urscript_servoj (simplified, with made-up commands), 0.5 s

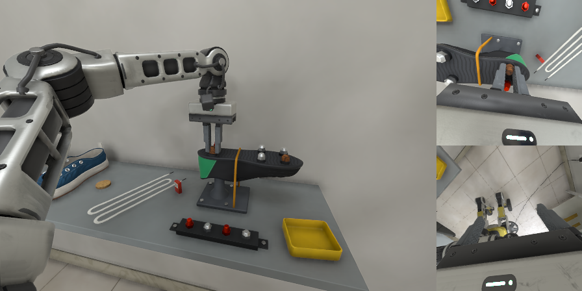R joints -1 142 37 91 -32 110 -149, 302 -268 343, 0 0 -100, 0 -100 0, 110. L joints 136 47 -127 78 -62 96 40, 479 339 172, 1 0 -100, -30 95 0, 16. Torso joints 242. Base. Head 36 21. Camera 115 55 355, 75 55 -36, 59 -81 0
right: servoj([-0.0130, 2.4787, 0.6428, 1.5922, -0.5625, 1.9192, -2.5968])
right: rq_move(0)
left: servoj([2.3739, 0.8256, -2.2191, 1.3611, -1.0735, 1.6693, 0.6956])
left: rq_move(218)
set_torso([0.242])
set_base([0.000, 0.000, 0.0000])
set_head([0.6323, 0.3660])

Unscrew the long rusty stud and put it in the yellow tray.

right: servoj([-0.0134, 2.4804, 0.6436, 1.5873, -0.5618, 1.9224, -2.5982])
left: servoj([2.3766, 0.8235, -2.2216, 1.3579, -1.0688, 1.6742, 1.8028])
left: rq_move(255)
set_torso([0.241])
set_base([0.000, 0.000, -0.0001])
